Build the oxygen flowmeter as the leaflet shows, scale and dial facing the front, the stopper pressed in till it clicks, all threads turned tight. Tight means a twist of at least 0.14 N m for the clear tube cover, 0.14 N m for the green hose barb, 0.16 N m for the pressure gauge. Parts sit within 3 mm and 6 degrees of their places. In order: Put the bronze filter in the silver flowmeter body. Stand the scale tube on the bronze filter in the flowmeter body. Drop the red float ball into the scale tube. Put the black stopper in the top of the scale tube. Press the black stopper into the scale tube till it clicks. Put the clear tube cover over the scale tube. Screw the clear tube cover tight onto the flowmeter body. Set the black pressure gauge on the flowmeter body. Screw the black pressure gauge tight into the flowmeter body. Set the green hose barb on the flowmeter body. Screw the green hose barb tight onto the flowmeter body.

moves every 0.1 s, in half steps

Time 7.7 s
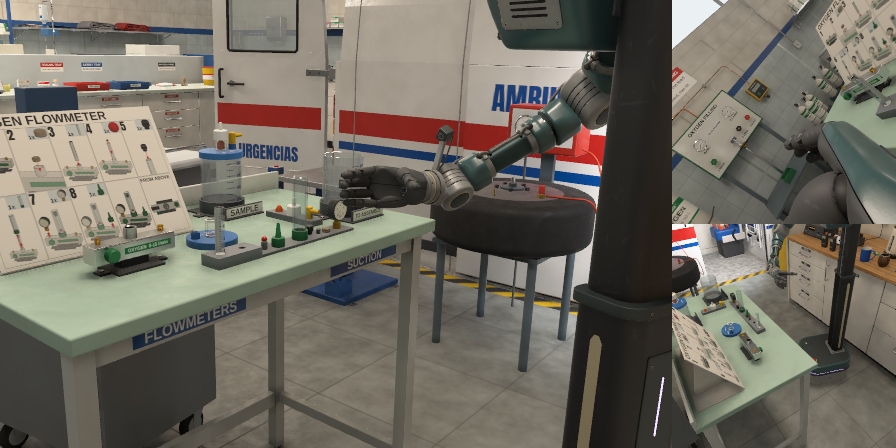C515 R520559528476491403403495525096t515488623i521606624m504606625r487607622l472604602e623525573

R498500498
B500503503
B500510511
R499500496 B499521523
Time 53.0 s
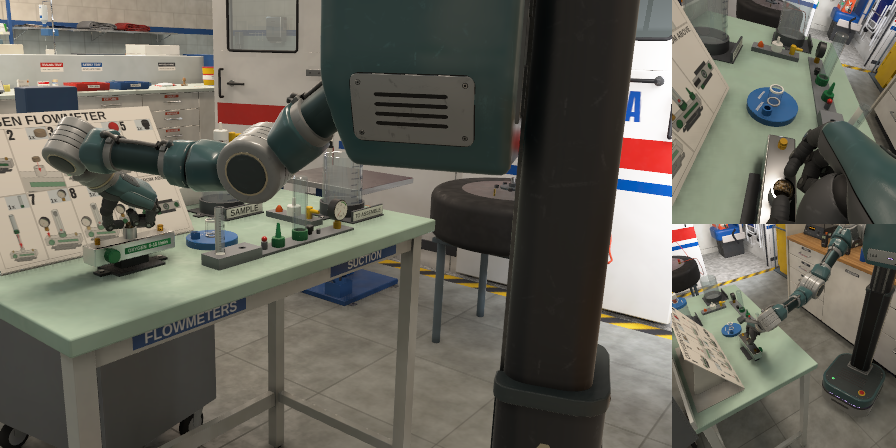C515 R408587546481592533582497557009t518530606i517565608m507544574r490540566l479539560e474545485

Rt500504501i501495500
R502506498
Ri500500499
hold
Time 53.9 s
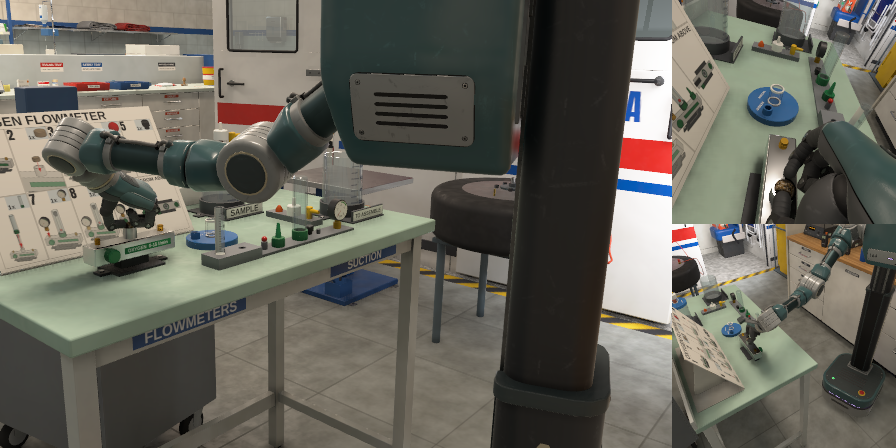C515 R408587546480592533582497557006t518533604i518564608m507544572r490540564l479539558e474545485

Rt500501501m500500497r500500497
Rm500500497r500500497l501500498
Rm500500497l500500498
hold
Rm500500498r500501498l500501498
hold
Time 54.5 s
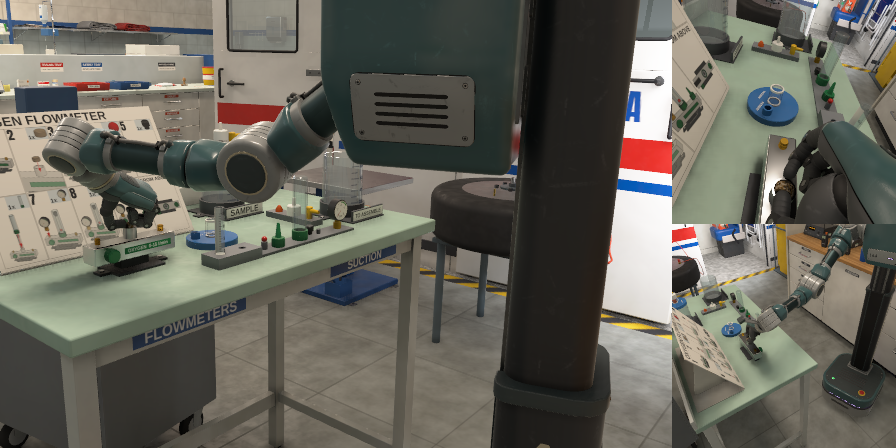C515 R408587546481592533582497557005t518533604i518563608m507544567r490540560l479540554e474545485

hold
R501500496t500502500i501495498m500500499r499501499l500501499
R501498496t500503500i501494498m500501498r499501498l500501498
Rt500504499i501493497m500501497
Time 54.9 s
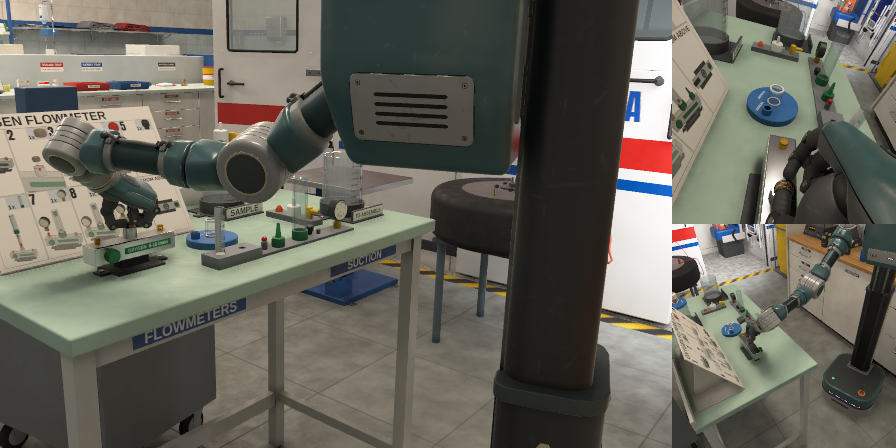C515 R408587546481592533582496557003t519535604i518562608m507544565r490541558l478541552e474545485

R501498496r500501498
Ri501493497m500500498l500500499
Rr500501499
R501500496r500501499
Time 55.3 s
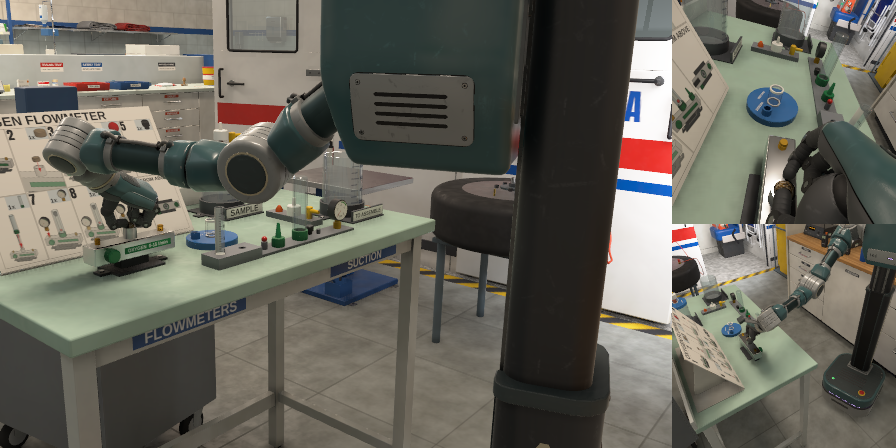C515 R408587546481592533582496557003t519535604i518562608m507545563r490542557l478541551e474545485

R501502496
hold
hold
R501496496
R501492496
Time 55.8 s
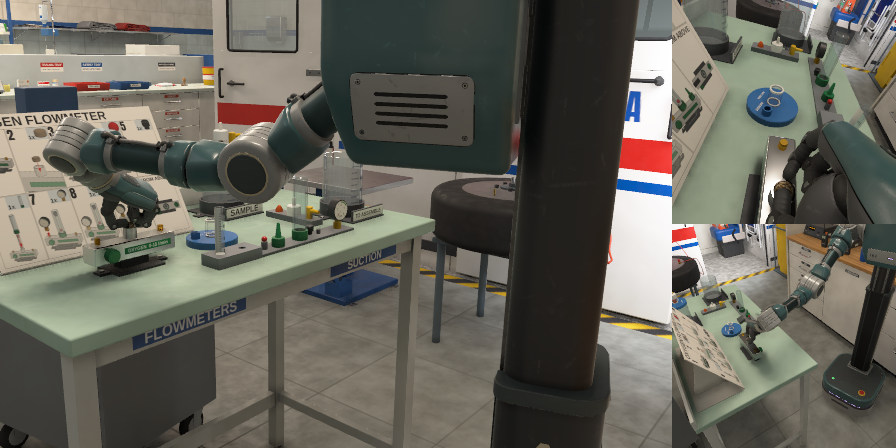C515 R408587546481592533582496557003t519535604i518562608m507545563r490543556l478541551e474546485

hold
R501492496l500501500
Rt499503500i500498500
Rt500501501i500500501
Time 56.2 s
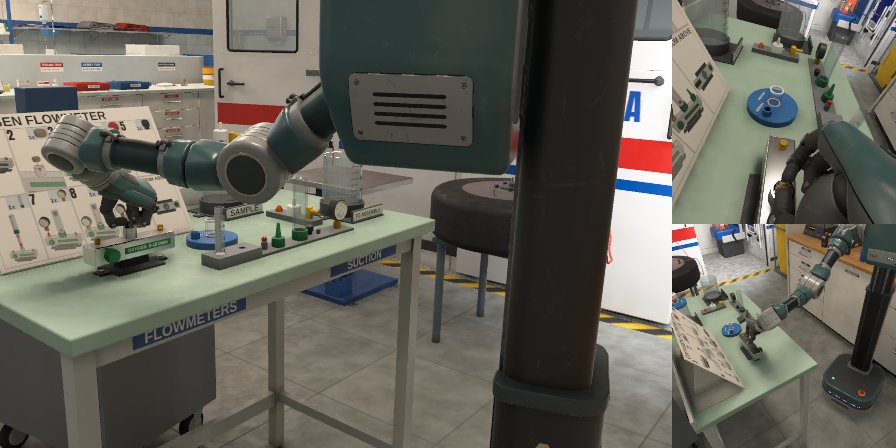C515 R408586546481592533582496557000t518536605i519557606m507545563r490543556l478542551e474546485

R502502498t500500501m500500502r500499501l501499501
R502504498t500501500i500499500m500499503r500499503l501498502
R501504496m500499504l501499503
Rr500500502
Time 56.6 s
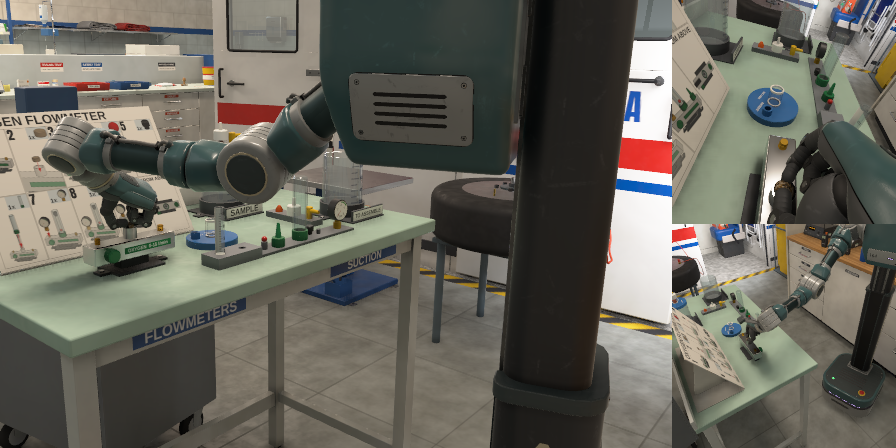C515 R408587546481592534582496557000t518536605i519557607m507544566r490542559l479541554e474546485

Ri500499500m500500502r500500502l500500502
R502500498m500500502r500499502
Rt500500501i500500501m500500502r500499502l501499502
Rt500501500i500499500l501499501
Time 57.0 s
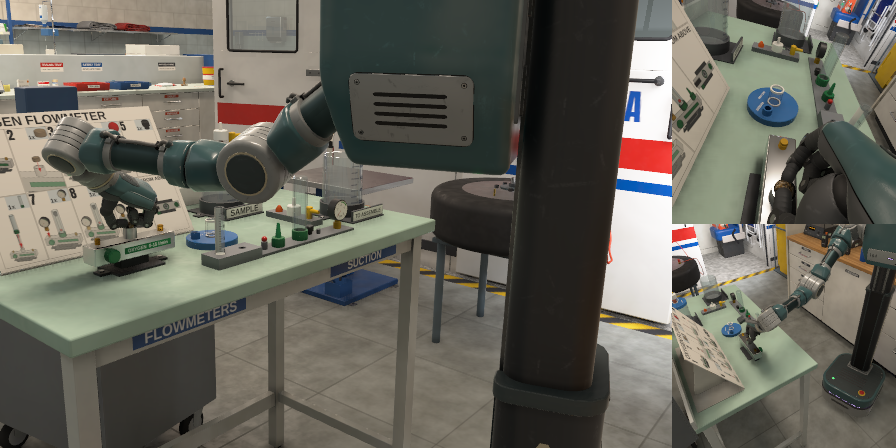C515 R408587546481592533582496557000t518536605i518558608m507543569r490541561l479540556e474545485

Rt500502499i500497499m500500499r500500499l501500500
Rt500503499m500501498r500501498l500501498
Rm500500497r500501497
R502496498m500501498l500501498
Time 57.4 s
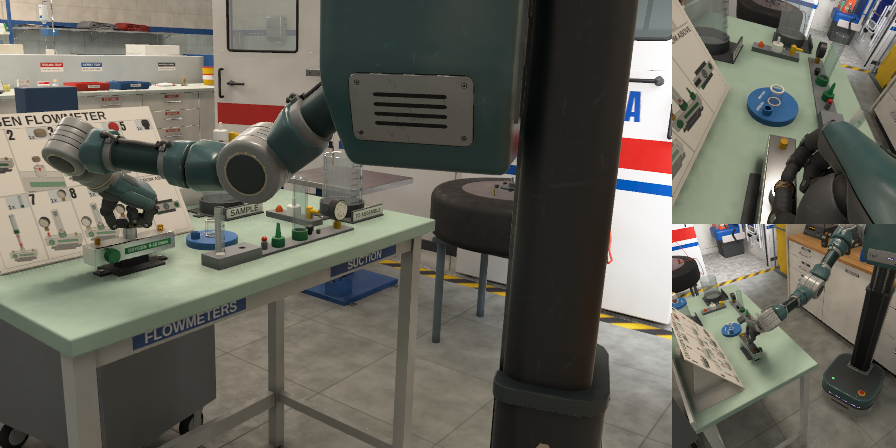C515 R408587546481592533582496557000t518537605i518557607m507544566r490542559l479541554e474545485

R502492498m500500498r500501498
R502486498l500500499
R503482496500500500500t500502500i500499500m500500501
R503482496r500499501l500499501
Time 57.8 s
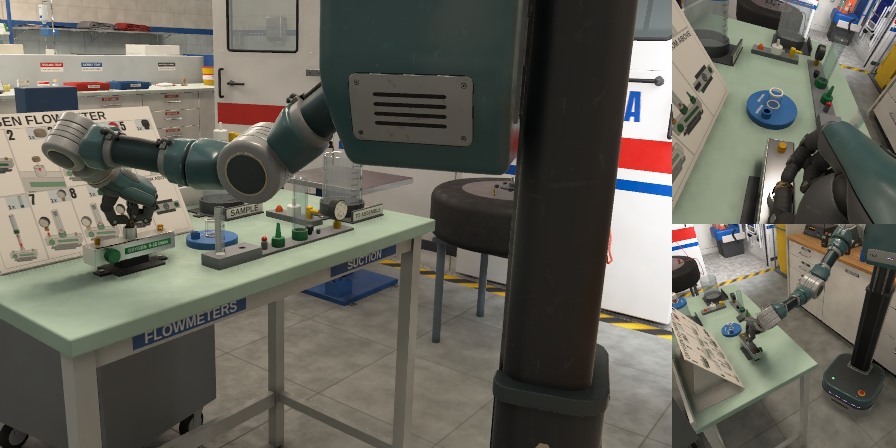C515 R408585546481592533582496557000t518537606i518557608m507544566r490543558l478541553e474545485

R501484496i500498499m500500502r500499502
R500486498
hold
hold
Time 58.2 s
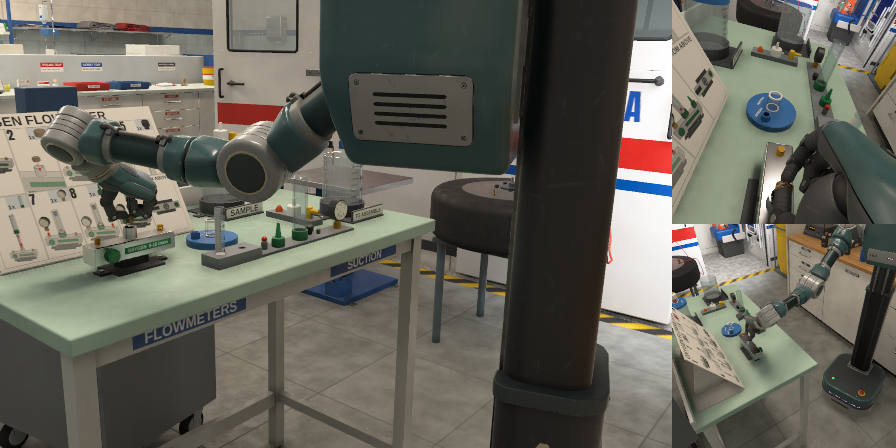C515 R408583546481592533582496557000t518537606i518557608m507544567r490542560l478540554e474545486

hold
R514492490497486493500e519514511
R525490482494472489500
R538498474492466487500
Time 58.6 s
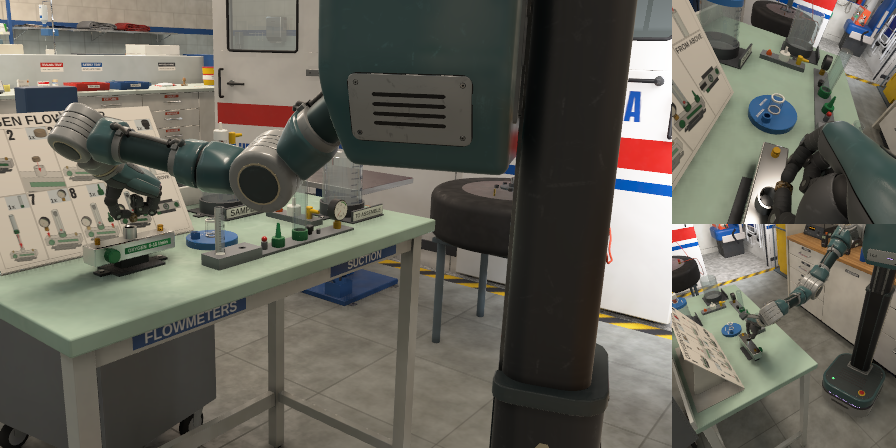C515 R411582544482594529574494567000t518537606i518557608m507544567r490542560l478540554e478549487

R542510466492466487500
R542522462492464487500
R543530460492464485500
R540536464492464485500
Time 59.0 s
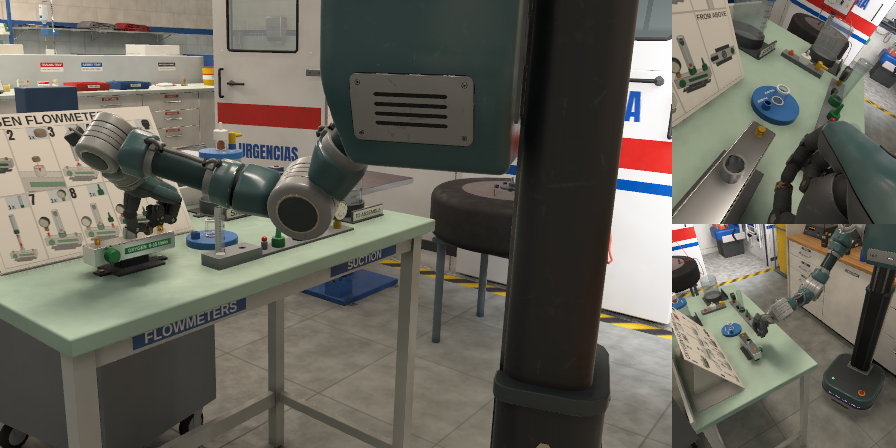C515 R419587536486597519554491583000t518537606i518557608m507544567r490542560l478540554e491559488

R536542465490466486500
R531544468490466486500
R527544470492466487500
R522540477492464487500e542512515
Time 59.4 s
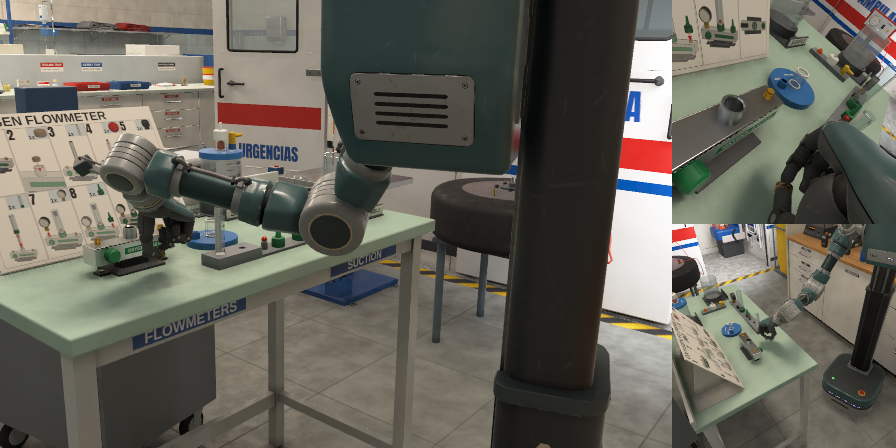C515 R425596530491599511532493595000t518537606i518557608m507544567r490542560l478540554e502565488

R515536484492466487500
R507528491492468487500
R503524494494472489500
R502518498495482493500
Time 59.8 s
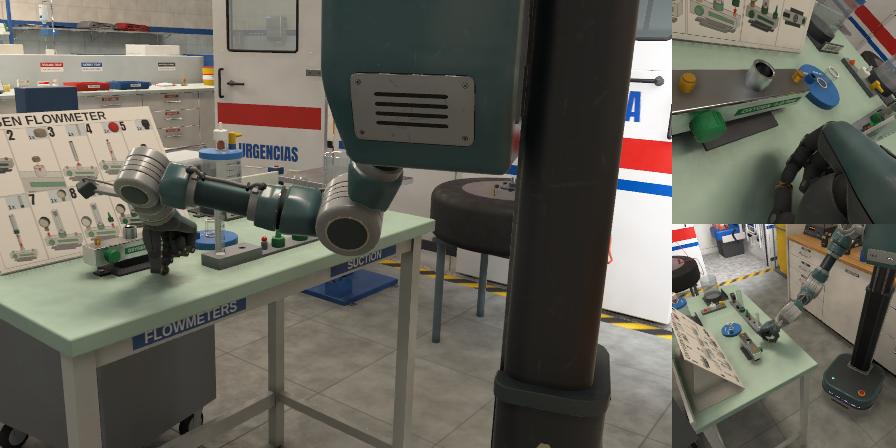C515 R427602529499600505510496599000t518537606i518557608m507544567r490542560l478540554e507565491

R502516498
hold
hold
hold
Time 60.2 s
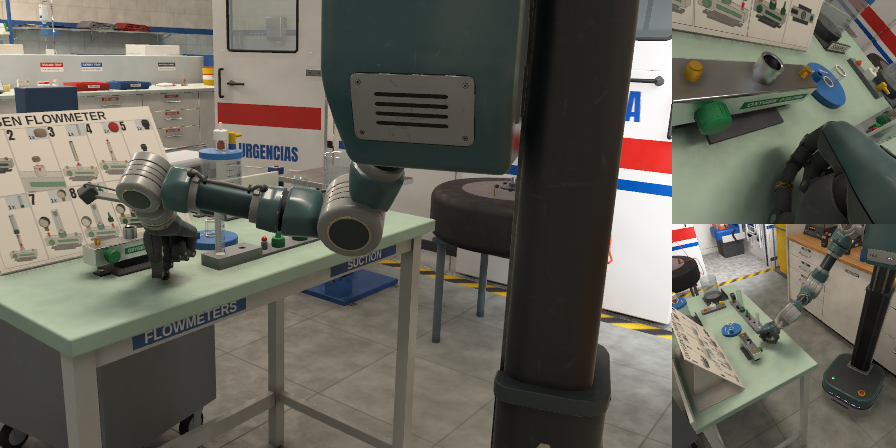C515 R427603529499600504509496600000t518537606i518557608m507544567r490542560l478540554e508565491

R500500498i500499500
Rt500500499i500499500
Rt500499500i500501500
Rt500498500i500502500
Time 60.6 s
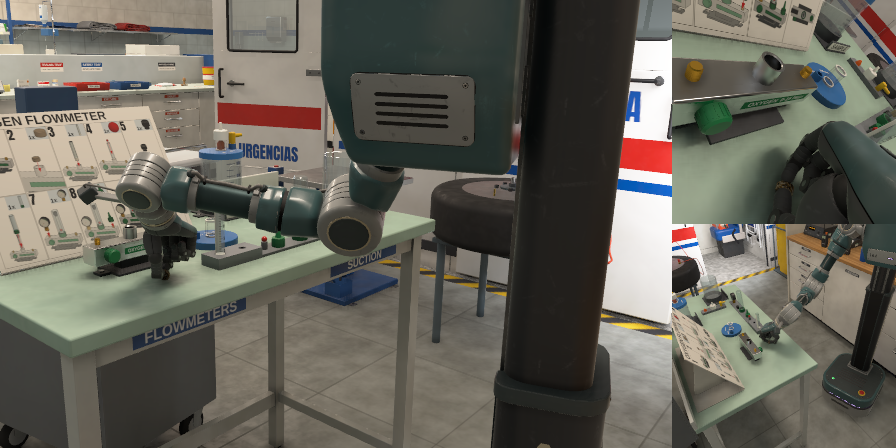C515 R427604529499600504509496600000t518536606i518558608m507544567r490542560l478540554e508565491

Rt500497501i500503500
Rt500496502i499503500
Rt500492501i499508500m500500503r500500502l500500502
Rt500492501m500499505r500498503l501499504
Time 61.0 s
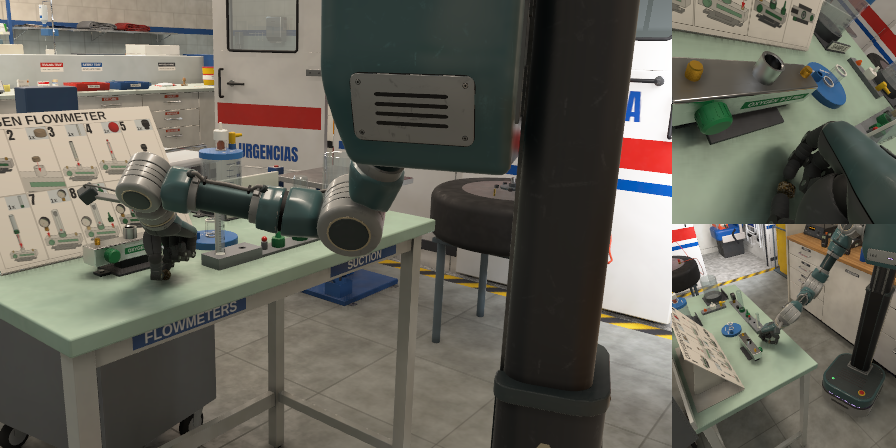C515 R427604529499600504509496600010t518530607i518565608m507544569r490541561l478540555e508566491

Rm500499505r500498503l501499504
Rt500498499m499500504r500499503
Rl500500502
Rr500500502
R504498501t499500500
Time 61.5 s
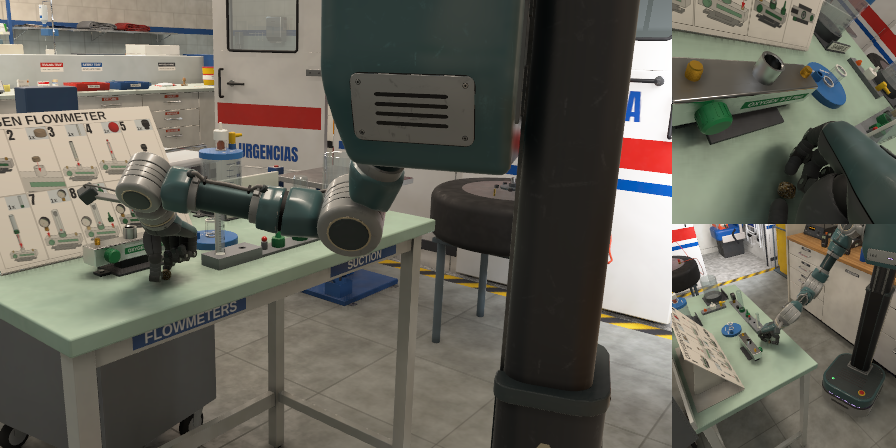C515 R427604529499600504509496600014t518526606i517568608m506544574r490540565l479539559e508566491

R507500509r500500501
R508500513
R506500513
R504498511
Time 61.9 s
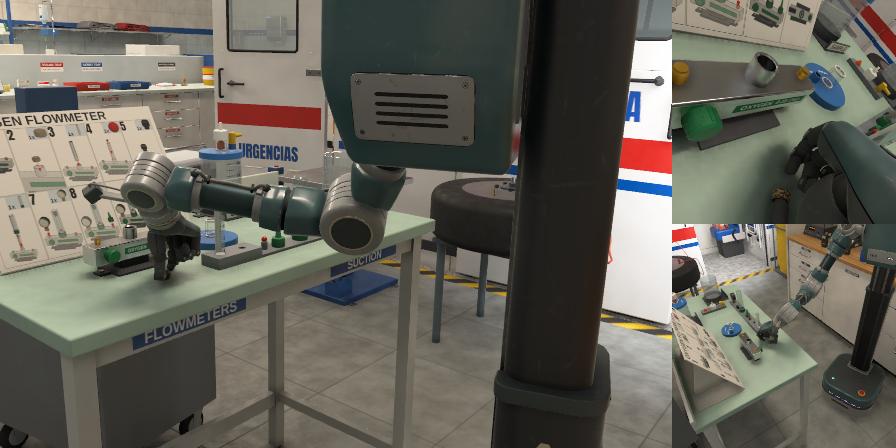C515 R428604531499600504509496600014t517526606i517568608m506544574r490540565l479539559e509565492

R502498510
R503496509
hold
R501494496
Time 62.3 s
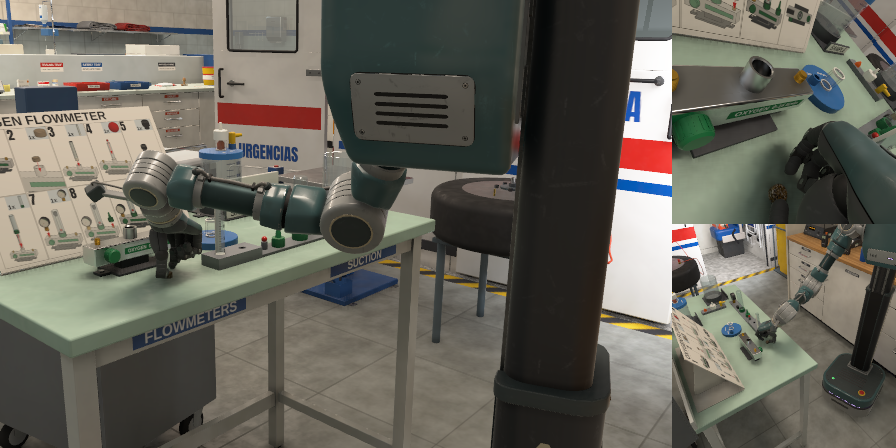C515 R428603533499600504509496600014t517526606i517568608m506544574r490540565l479539559e509565493

R499490492
R500488490
hold
hold
